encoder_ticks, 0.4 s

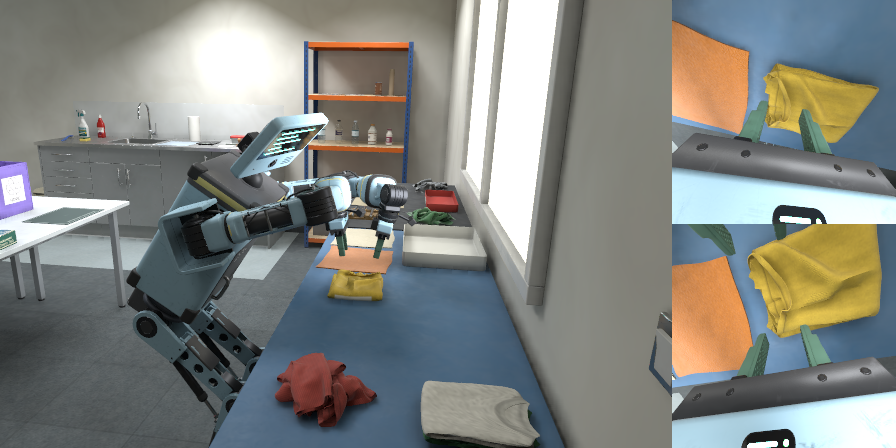R joints 140 -1 -94 97 97 -82 98, 426 103 116, 16 6 -99, -1 -100 -6, 45. L joints 131 20 -90 77 106 -104 -121, 543 108 114, -23 6 -97, 0 -100 -6, 45. Torso joints 316. Base. Camera 646 -1509 662, -15 95 -27, 99 16 2
3640,2040,981,3148,3151,1117,3165,45,3536,2273,1020,2921,3253,867,672,45,316,0,0,2048

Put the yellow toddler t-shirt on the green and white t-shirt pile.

3664,2175,976,3296,3147,1079,3174,45,3541,2160,1041,2854,3256,911,713,45,311,0,0,2048
